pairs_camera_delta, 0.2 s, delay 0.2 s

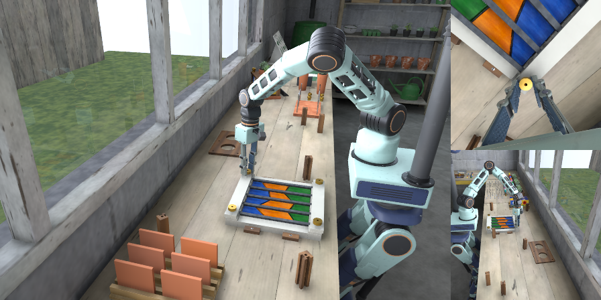R 85 70 1336, -2 90 44, -74 28 -61, 27. Base. Camera 708, 1 -90 -43

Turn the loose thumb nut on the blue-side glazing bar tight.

position x=+1 y=+4 z=-4 rotation rx=-0.5 ry=-27.0 rz=-13.3 grip=+10 | base forward=+0 left=+0 turn_left=+0.0
